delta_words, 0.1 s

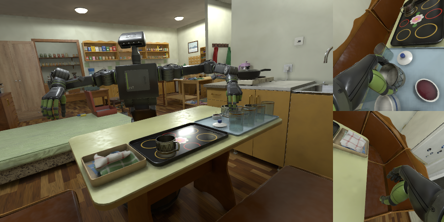R -507 173 779, 1 99 -14, 13 -14 -98, 60, tips 15 10 125, 21 84 125, 4 85 126, -12 84 122, -28 87 109. L 347 238 966, 0 100 0, 18 0 98, 69, tips 15 -6 124, 24 -89 125, 6 -90 125, -10 -42 56, -22 -42 51. Base. Camera 328, -2 23 97, 100 7 0

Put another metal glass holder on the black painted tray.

R right 0 tipaway 0 open 1t500500500i500500500m500500500r500500500l500500500 L left 14 up 13 near 7 ccw 2 close 15t501474498i499514500m500513499r500500501l500500500 B500500500
